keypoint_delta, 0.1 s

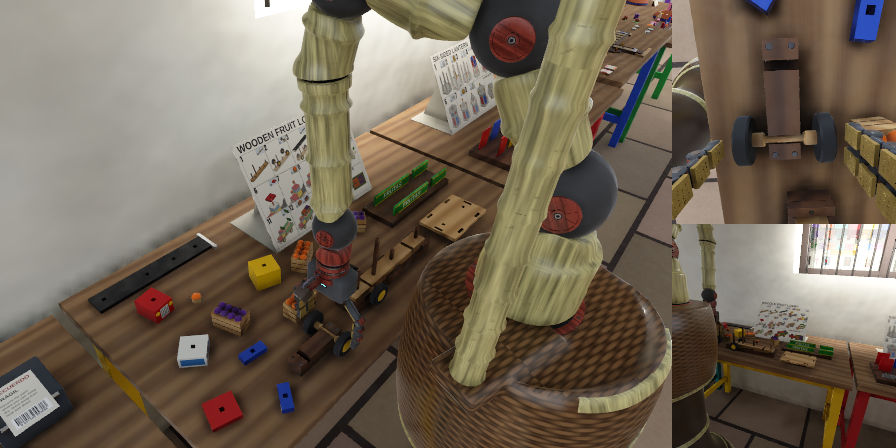R 20 823 685, 0 100 0, -77 0 64, 126. Base. Camera 871, 3 62 79, 100 -4 0

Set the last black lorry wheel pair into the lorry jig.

R500505500477500519523500480 B500500500
